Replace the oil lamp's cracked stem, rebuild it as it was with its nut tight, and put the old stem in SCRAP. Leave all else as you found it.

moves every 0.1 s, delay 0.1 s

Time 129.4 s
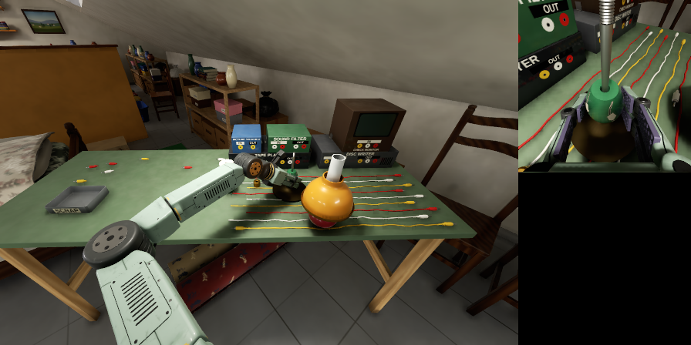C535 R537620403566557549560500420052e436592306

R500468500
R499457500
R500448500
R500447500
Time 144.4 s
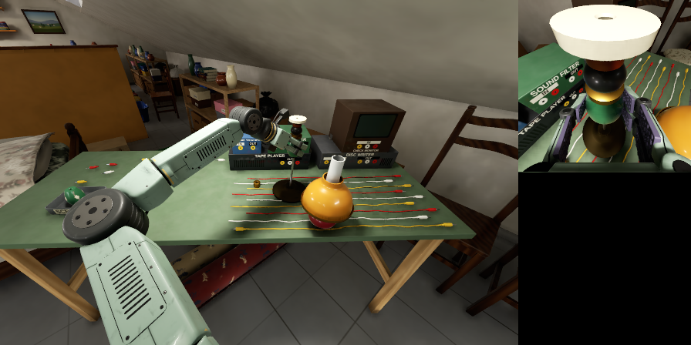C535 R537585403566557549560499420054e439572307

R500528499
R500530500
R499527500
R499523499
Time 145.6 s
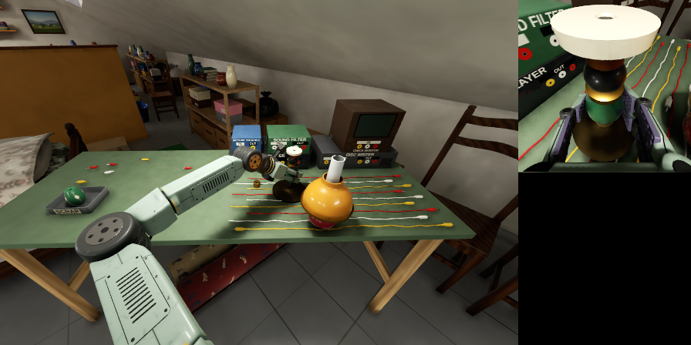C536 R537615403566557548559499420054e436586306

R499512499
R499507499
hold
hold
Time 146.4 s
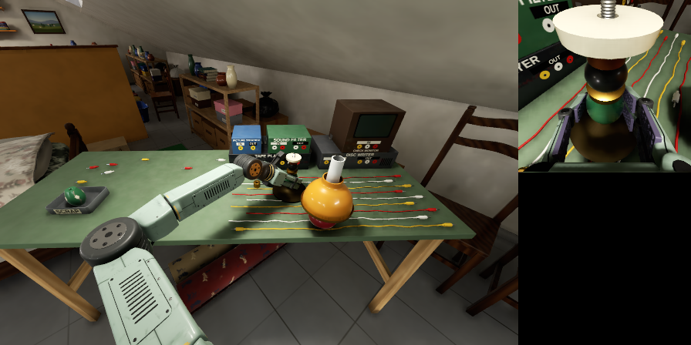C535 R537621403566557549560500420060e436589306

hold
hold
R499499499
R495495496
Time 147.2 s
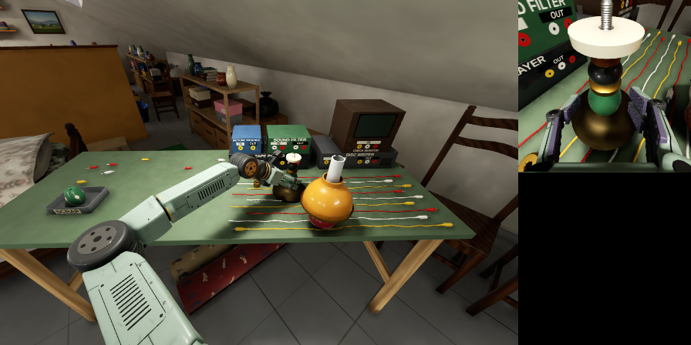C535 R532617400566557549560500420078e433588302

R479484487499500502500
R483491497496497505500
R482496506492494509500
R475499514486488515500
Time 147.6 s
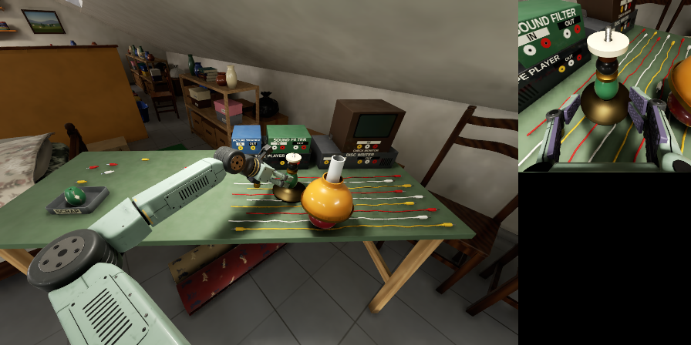C535 R523610395563560549561500421078e428583295

R468501518480482520500
R465502521475476522500
R468505522472472521500
R473509522471468518500
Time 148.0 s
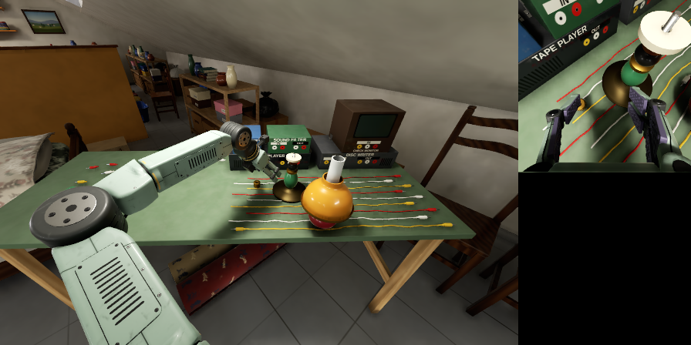C535 R511610402534585541578498437078e438563303

R481512519472466513500
R490513515476468509500
R496515511481472505500
R500514507488480503500
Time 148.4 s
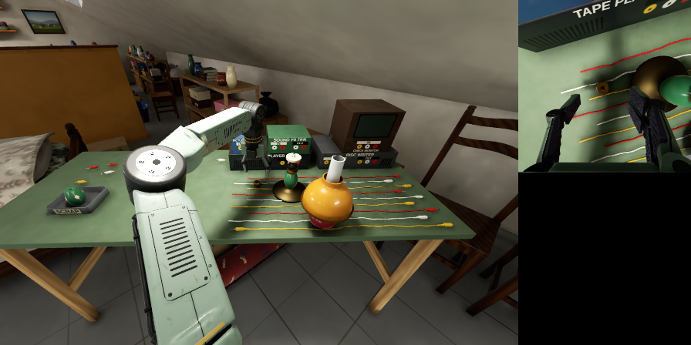C535 R503614409504599512598498479078e462556320

R501513504493487502500
R501514502497495501500
R500516501
R500512501
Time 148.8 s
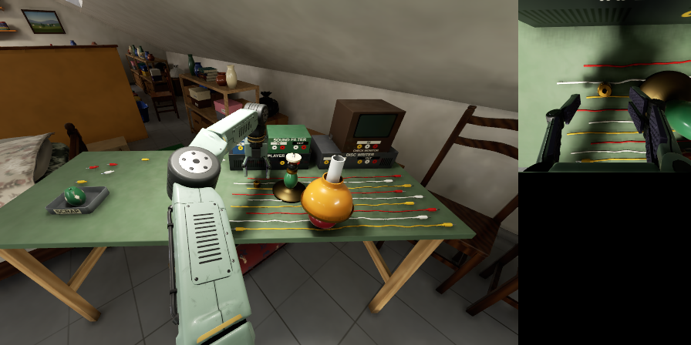C535 R503620411500600500600500499078e472561326

hold
hold
hold
R500504500500499500466
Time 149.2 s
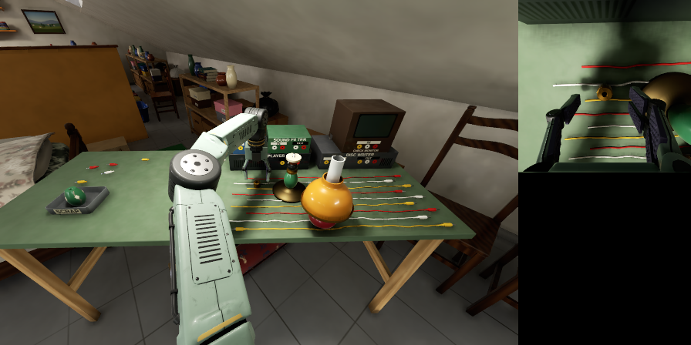C535 R503623412500600500600500499078e472563327

R500509500
R499516500
R499519500
R500517500
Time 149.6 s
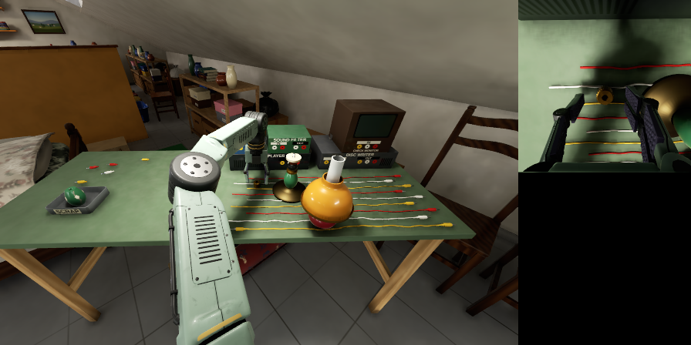C535 R502627412500600500600500500062e472564327

R501512500
R500507500
hold
R500500500
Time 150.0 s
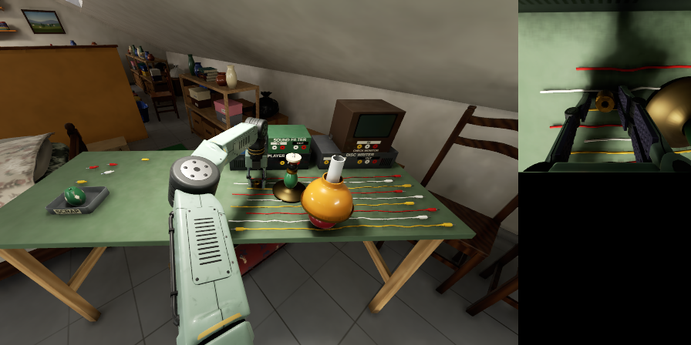C535 R502632412500600500600500500044e471567327

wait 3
R500500500501500500476
hold
R500499500500500500500
hold
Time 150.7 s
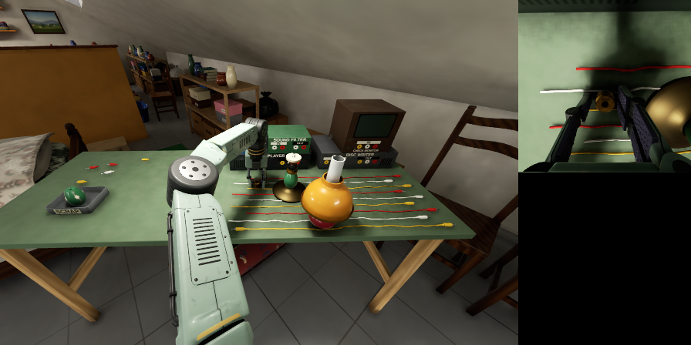C535 R503632412500600500600500500040e470566327

R500500500
hold
hold
hold
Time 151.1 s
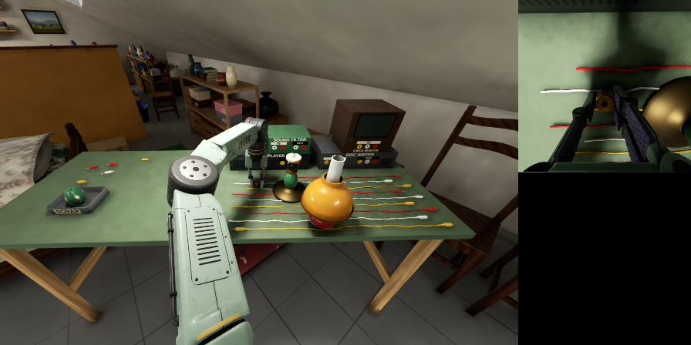C535 R503631412500600500600500500028e471566327

R500497500500500500490
R500490500
R500477500
R500465499
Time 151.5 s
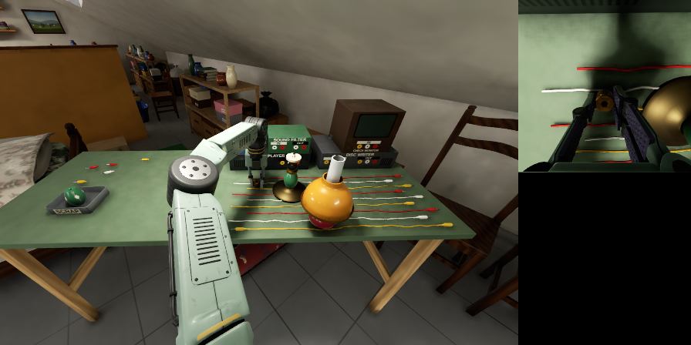C536 R503630412500600500600500500027e471566327

R502454499500498501500
R505445499500495501500
R510442498500488500500
R515442496500480500500
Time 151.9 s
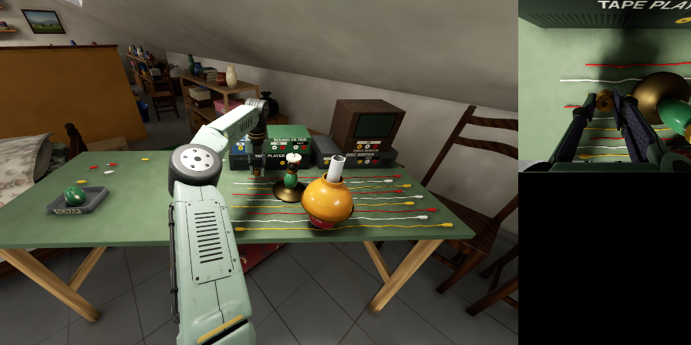C535 R503612411500600500600500503027e474558326

R522447494500470500500
R530452493500460500500
R536461491500454500500
R542471490500452500500
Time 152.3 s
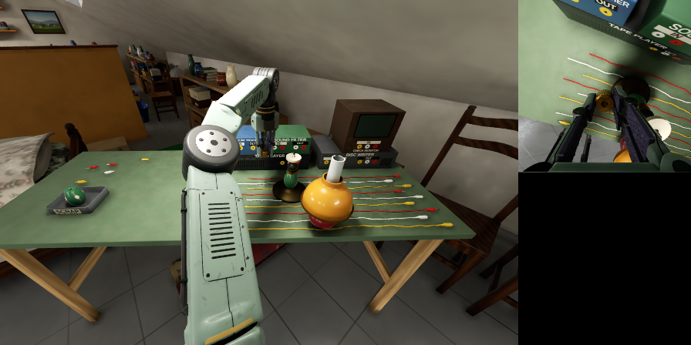C535 R512590409500600501590500543027e484549325

R543484489500457500500
R543496489500466500500
R536504491500476500500
R526506494500485499500
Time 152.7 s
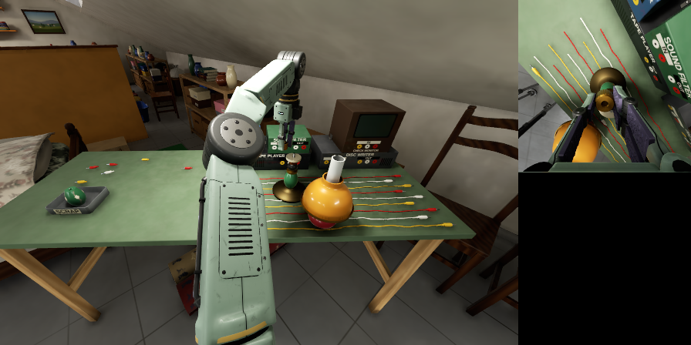C535 R530582404499600501550500586027e494544325

R515504497500492499500
R506501498
R501500499500499500500
hold
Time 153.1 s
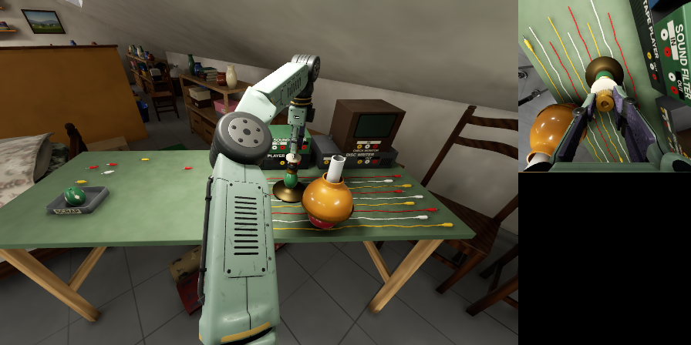C535 R537584403500600501537499593027e496544325

hold
R499502501499500500500
R499505501
R500508501
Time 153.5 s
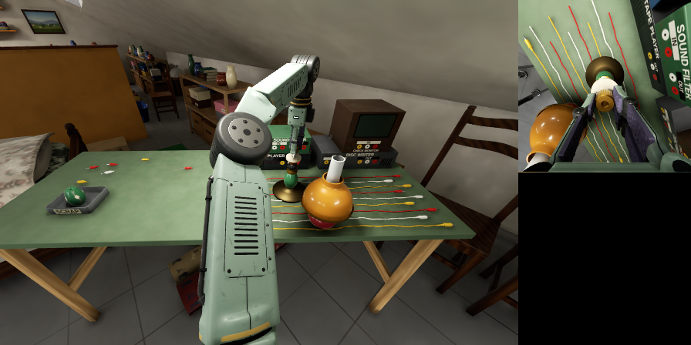C535 R537584403500600500536500593027e496544325

R500508500
R500508500
R499507500500502499500
R499504500500511500500
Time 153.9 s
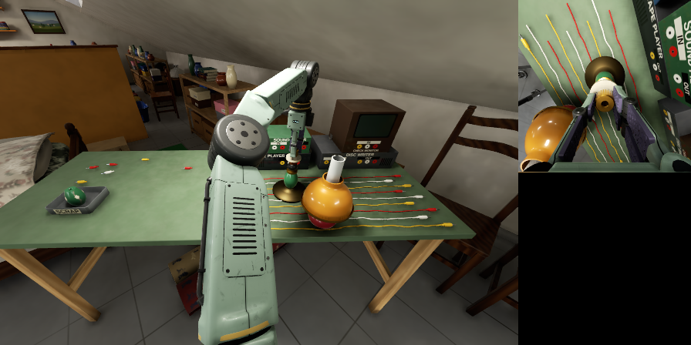C535 R537588403500600500537500593027e495545325

R499502500500524500500
R499502500500540500500
R499502500500553500500
R499501500500558500500
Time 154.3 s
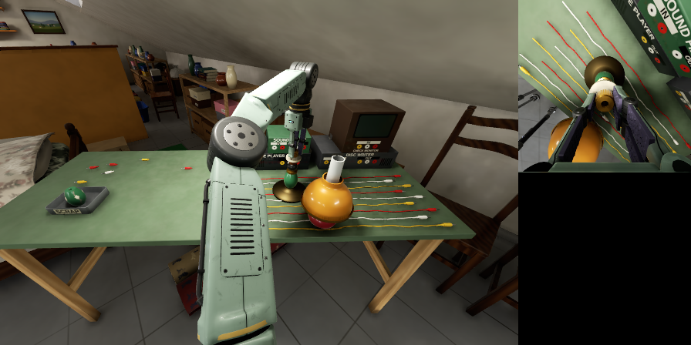C535 R537588403500600500571500571027e494546326

R499501500500560500500
R499501501500559500500
R499501501500560500500
R499501501500561500500
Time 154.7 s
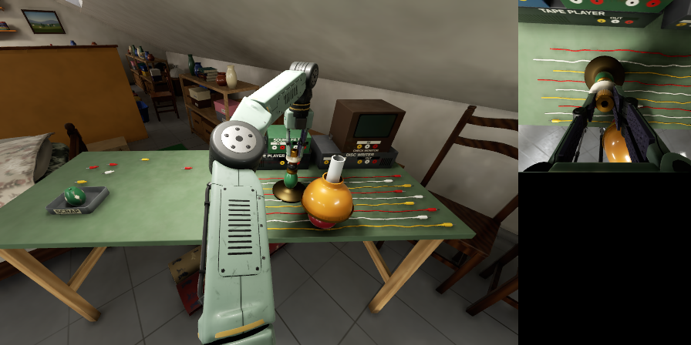C535 R537588403500600500600500495027e494548327

R499501501500560500500
R499501501500559500500
R499501501500560500500
R500501501500560500500
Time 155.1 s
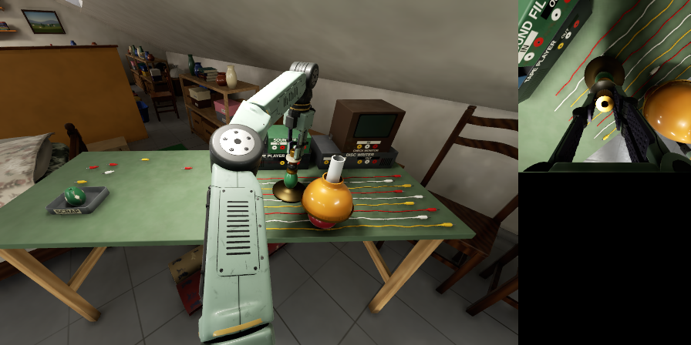C535 R537588403500600500562500422027e494550328

R500501501500560500500
R500500501500559499500
R500500500500560499500
R500500500500560500500
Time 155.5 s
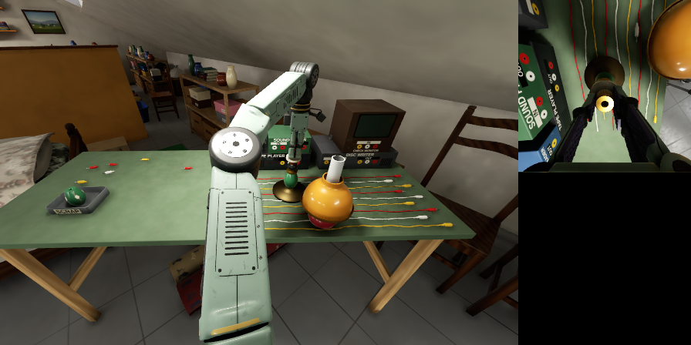C535 R537588403500600500482500402027e494552328

R500500500500560500500
R500500500500558500500
R500500500500558500500
R500500500500560500500
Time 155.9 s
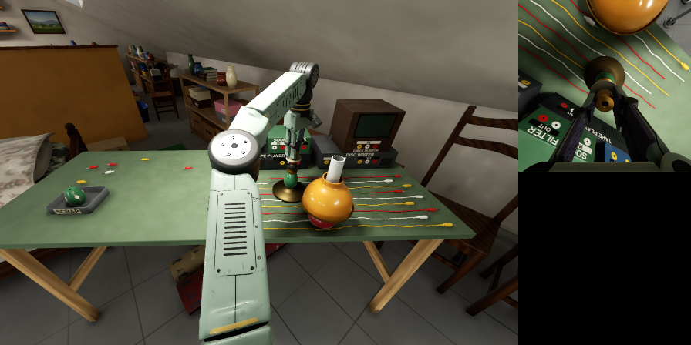C535 R537588403500600500414500449027e493553329

R500500500500557500500
R500500500500549499500
R500500500500539499500
R500500500500523500500
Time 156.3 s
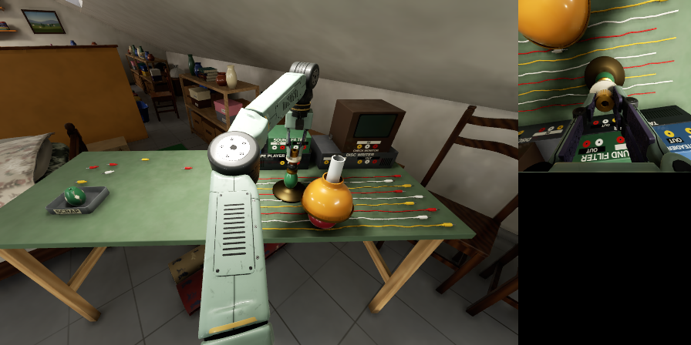C535 R537588403500600500402500521027e493554329

hold
hold
hold
R500500500500499499512
R500500500500497499500
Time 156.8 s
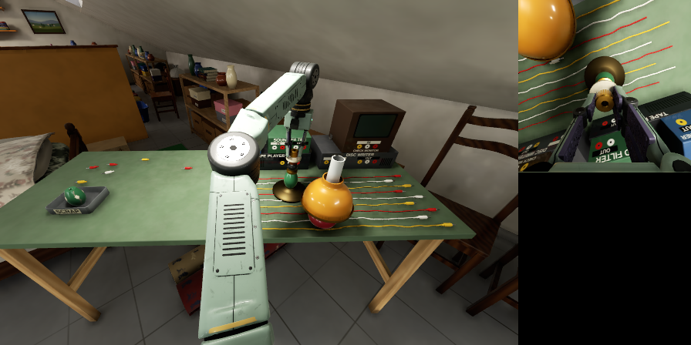C535 R537588403500600500406500534027e493554329

R500500500500487500500
R500500500500475500500
R500500500500459500500e500494498
R499500500500447500500
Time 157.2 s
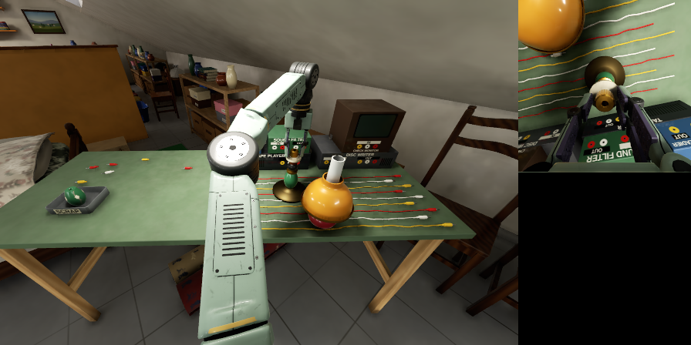C535 R537588403500600500401500516040e493554329

R500499500500441500500
R500500500500440500500
R500500501500439500500
R499500500500439500500
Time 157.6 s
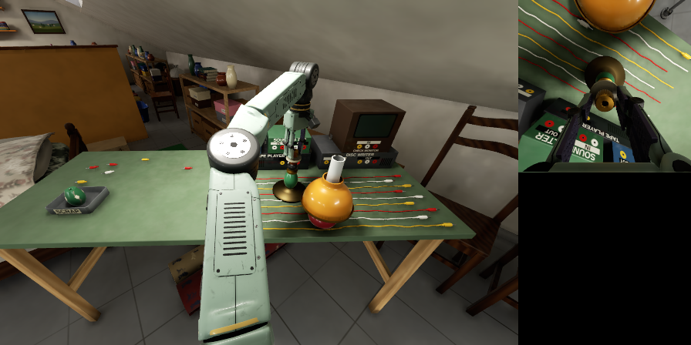C535 R537588403500600500420500440040e493552328

R499500500500438500500
R499500500500438500500
R500500500500439500500
R500500500500440500500
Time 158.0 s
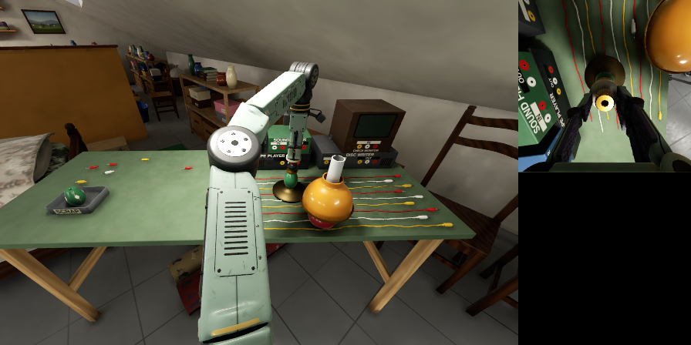C535 R537588403500600500495500400040e493551328

R500500500500439500500
R500500500500439500500
R500500499500439499500
R500500499500439500500
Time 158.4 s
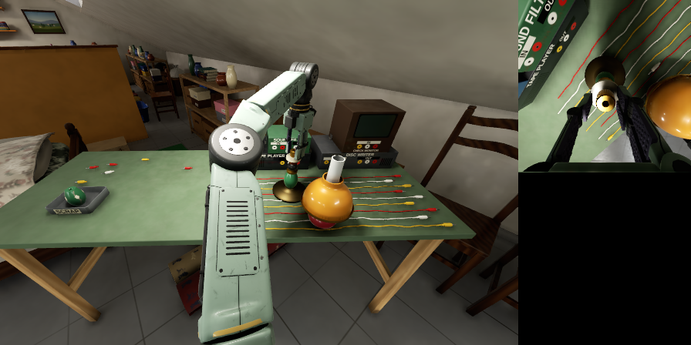C535 R537588403500600500573500431040e493550327

R499500500500439500500
R500500500500440500500
R500500500500440500500
R500500500500440500500
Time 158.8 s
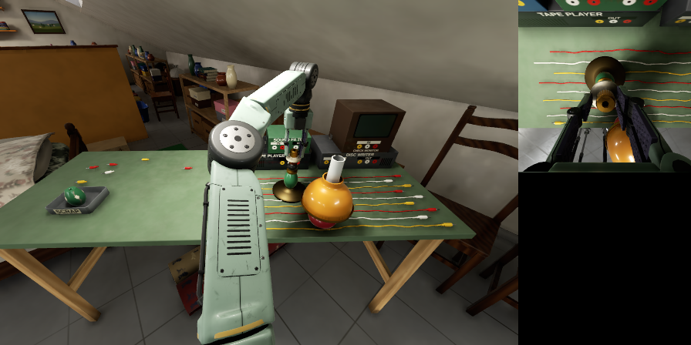C535 R537589403500600500599500512040e493548327

R500500500500440500500e503492497
R501500499500439500500
R501499499500440500500
R501500500500440500500
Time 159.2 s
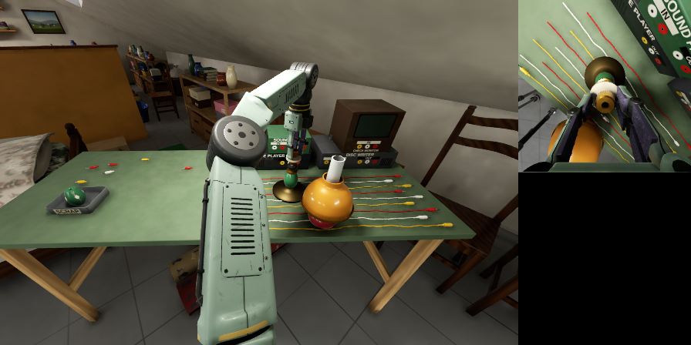C535 R537589403500600500556500583040e494545325

R500500500500449500500
R500500500500461500500
R500499500500477499500
hold
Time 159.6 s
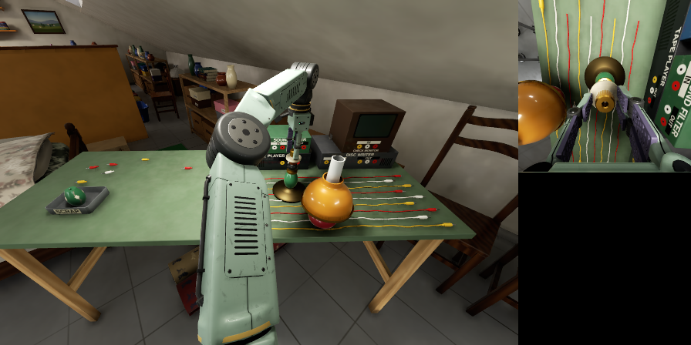C535 R537588403500600500485500599040e495544325

hold
hold
R500501500500501501481
R500501500500503501500
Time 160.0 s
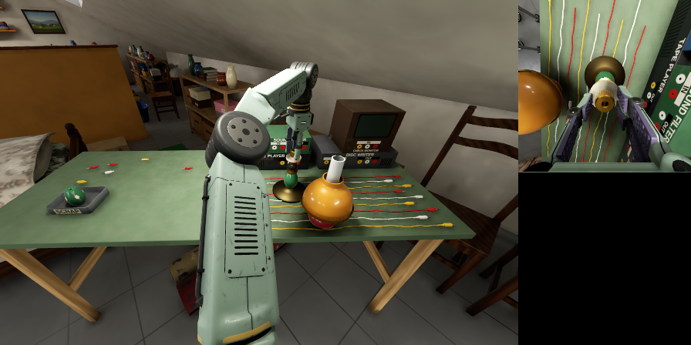C535 R537588403500600500478500598040e495543324

R500501500500513500500
R500500500500526500500
R500500500500542500500
R500500500500553500500
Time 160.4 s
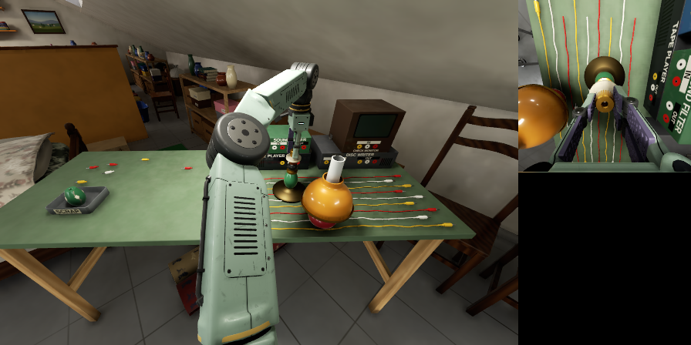C535 R537589403500600500504500600028e495544325

R500500500500559500500
R499500500500562500490
R499500500500561500500
R499500500499560500500
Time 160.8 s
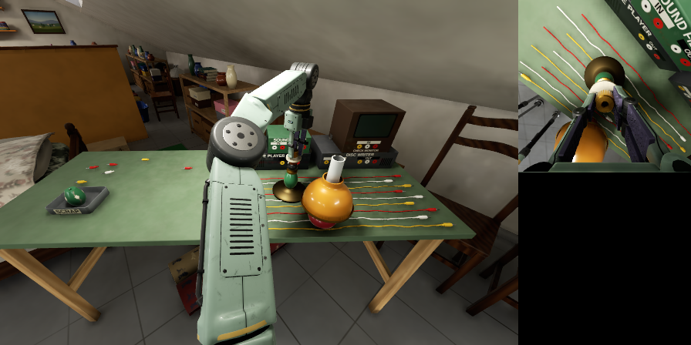C535 R537589403500600500577500563028e494546326

R500500500499561500500
R500500500500561500500
R500500500500561500500
R500500500500560500500
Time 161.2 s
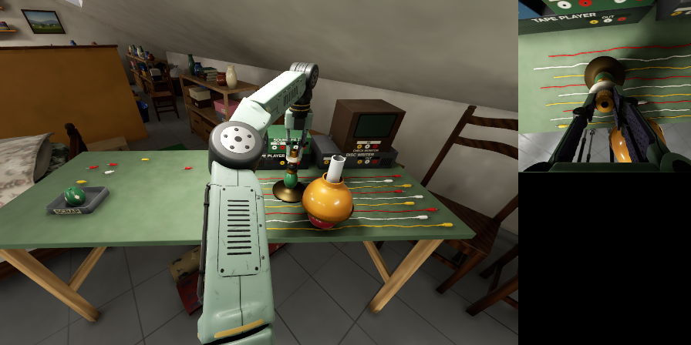C535 R537589403500600500598500483027e493548327

R500500500500562500500
R500500500500562500500
R500500500500562500500
R500500500500561500500
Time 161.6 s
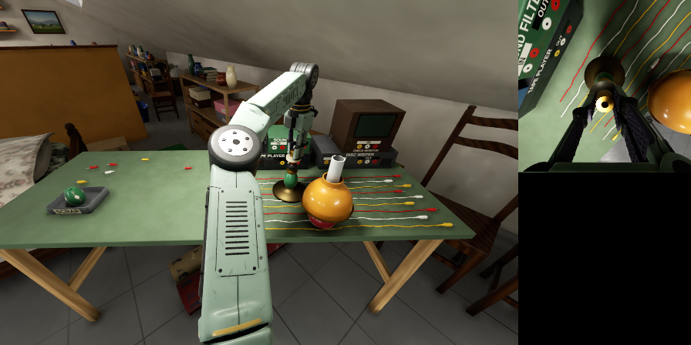C535 R537589403500600500549500413027e493550328

R500500500500560500500
R500500500500561500500
R500500500500561500500
R500500500500561500500
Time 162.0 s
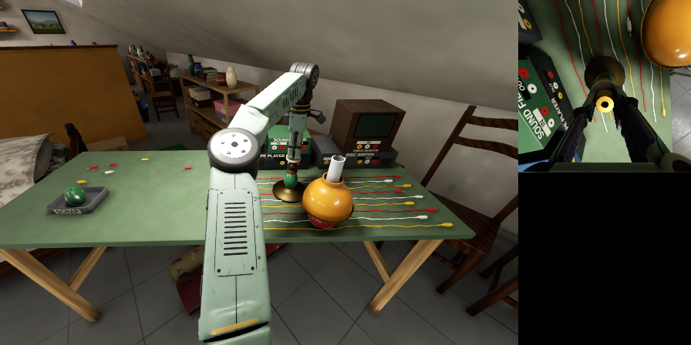C535 R537589403500600500466500406027e493552328

R500500500500561500500
R500500500500561500500
R500500500500561500500
R500500500500560500500
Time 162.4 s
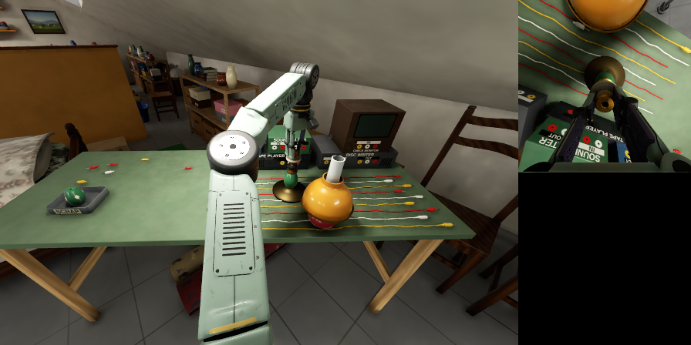C535 R537589403500600500406500467027e493554329

R500500500500550500500
R500500500500540500500
R500500500500522500500
R500500500500509500500
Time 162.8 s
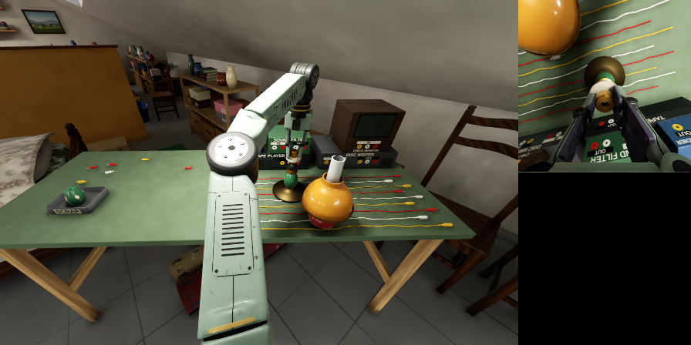C535 R537589403500600500405500532027e493555329

hold
hold
R500500500500499500512
R500500500500497500500
R500500500500487500500
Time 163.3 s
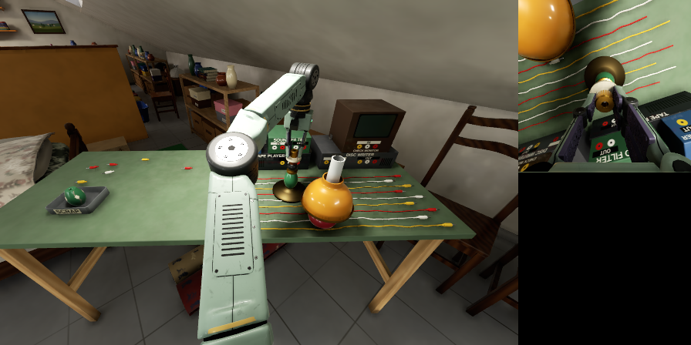C535 R537589403500600500406500534027e492555329

R500500500500474500500
R500500500500459500500
R500500501500447500500e502494498
R500500501500440500500
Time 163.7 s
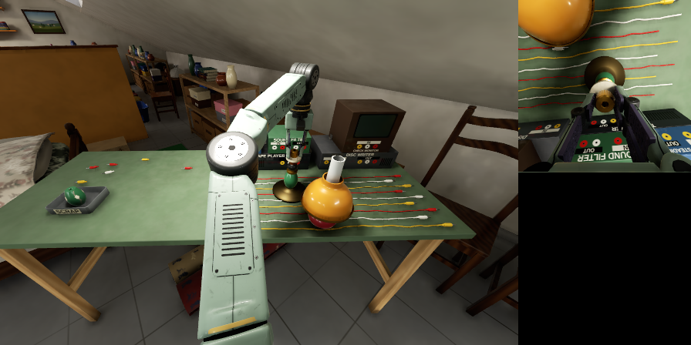C535 R537589403500600500400500501034e493554329

R500499500500439500500
R500500500500440500500
R500500500500440500500
R500500500500439500500
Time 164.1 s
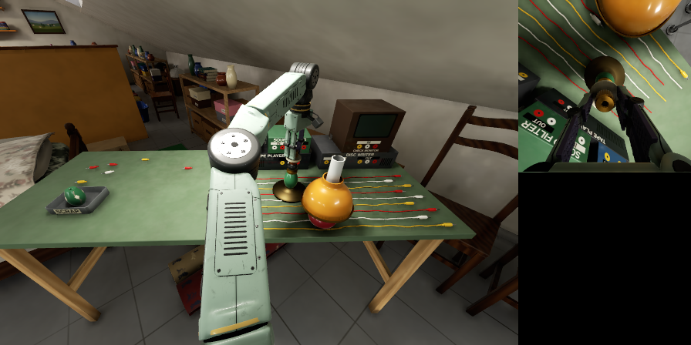C535 R537589403500600500435500424040e493552328

R500500500500440500500
R499500500500439500500
R499500500500440500500
R500500500500439500500
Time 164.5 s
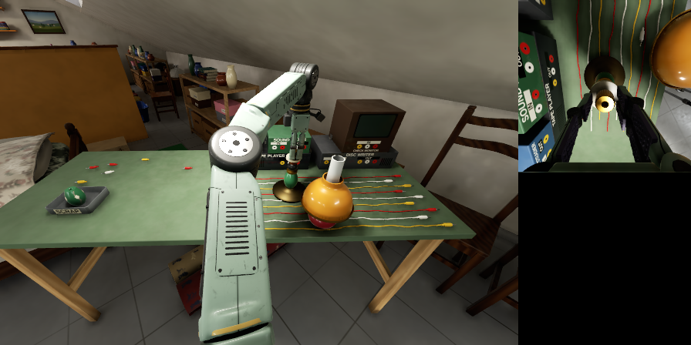C535 R537589403500600500515500401040e493551328

R500500500500440500500
R500500500500439500500
R499500499500439500500
R500500499500438500500
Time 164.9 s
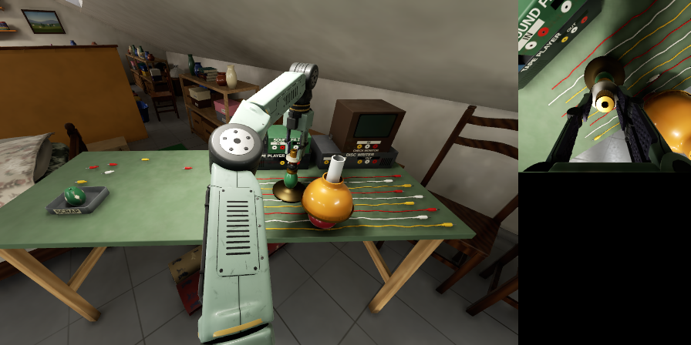C535 R537589403500600500585500448040e493550327

R500500500500439500500
R500500500500440501500
R500500500500440500500
R500499499500439500500e502492496
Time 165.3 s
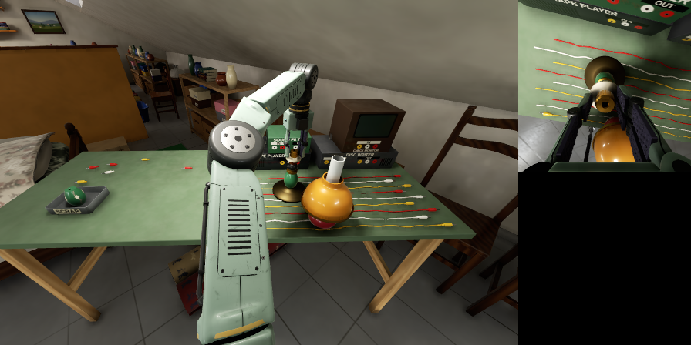C535 R537589403500600500595500532040e493548326

R500499499500439500500
R501500500500440500500
R501500500500440500500
R500500500500449500500
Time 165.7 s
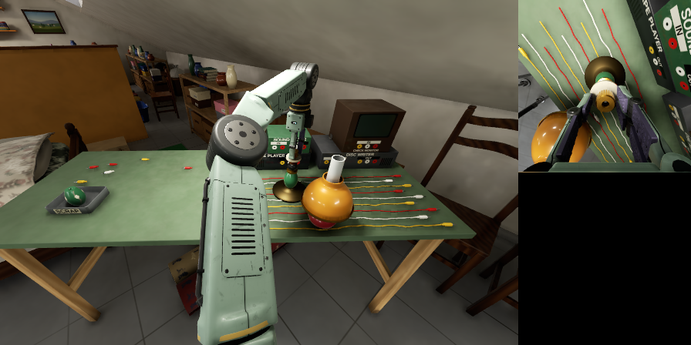C535 R537589403500600500536500593040e494545325

R500500500500460500500
R500500500500477500500
R500500500
R500500500
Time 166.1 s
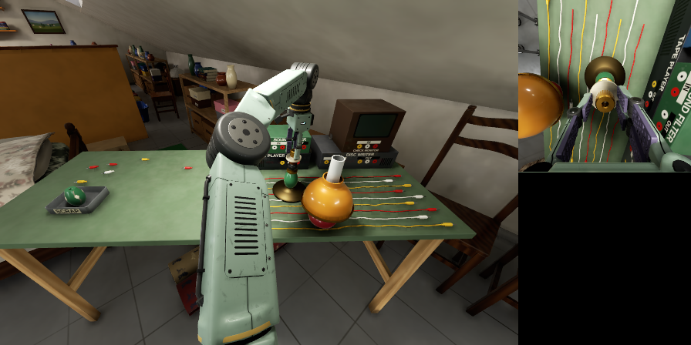C535 R537589403500600500479500598040e495544325

hold
R500500500500500500481
R500500500500501500500
R500500500500503500500
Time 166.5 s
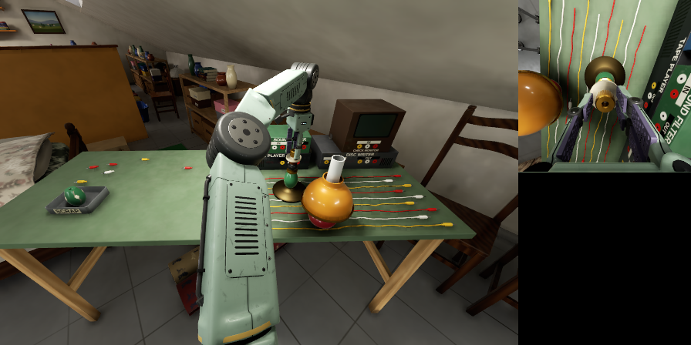C535 R537589403500600500478500598035e495544325

R500500500500513500500
R500500500500525500500
R500500500500541500500
R500500500500553500500
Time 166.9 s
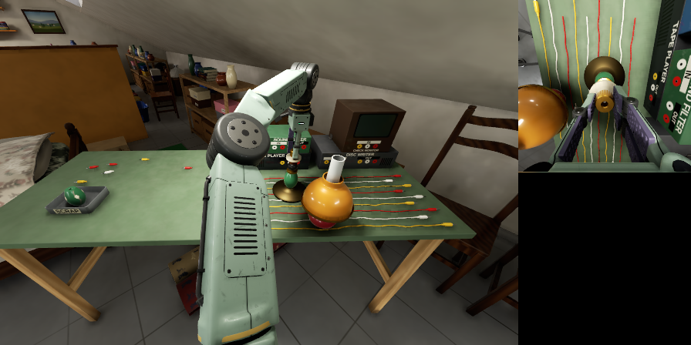C535 R537589403500600500503500600028e495544325

R500500500500560500490
R499500500500561500500
R499500500500561500500
R499500500500562500500
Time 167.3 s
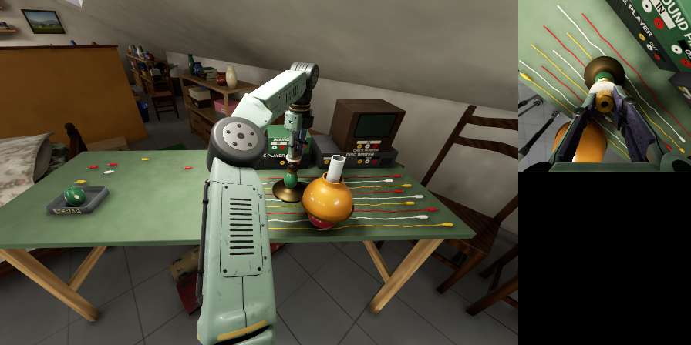C535 R537589403500600500577500564027e494546326

R500500500500560500500
R500500500500561500500
R500500500500561500500
R500500501500561500500
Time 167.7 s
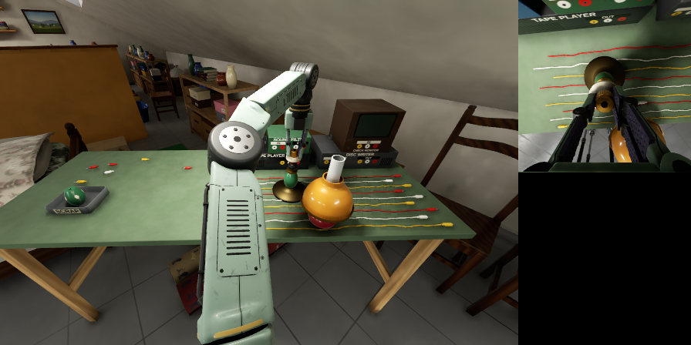C535 R537589403500600500598500481027e493548327

R500500501500560500500
R500500501500561500500
R500500501500561500500
R500500501500561500500
